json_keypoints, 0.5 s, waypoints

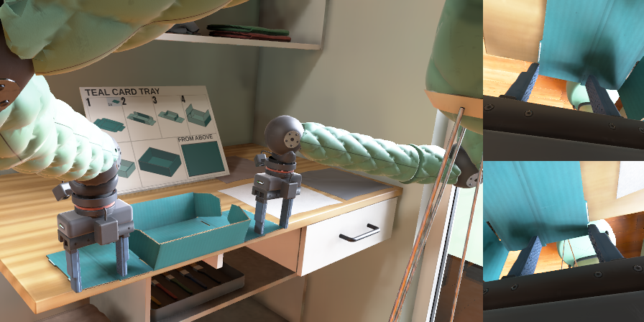R 500 -13 815, 1 6 -100, -12 -99 -6, 71. L 550 402 817, -1 -6 -100, -12 -99 6, 71. Base. Camera -84 812 1221, 62 -74 -25, -75 -65 7
{"right": {"points": [499.0, -20.1, 935.2, 505.8, 32.1, 818.1, 494.9, -58.3, 812.7]}, "left": {"points": [551.2, 408.8, 936.4, 545.0, 356.6, 819.2, 555.8, 447.2, 813.9]}, "base": [0.0, 0.0, 0.000]}

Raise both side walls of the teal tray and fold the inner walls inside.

{"right": {"points": [490.3, -18.5, 934.8, 496.9, 33.7, 818.0, 486.2, -55.2, 812.2]}, "left": {"points": [542.2, 409.0, 934.7, 535.7, 356.8, 817.9, 546.4, 445.9, 812.1]}}
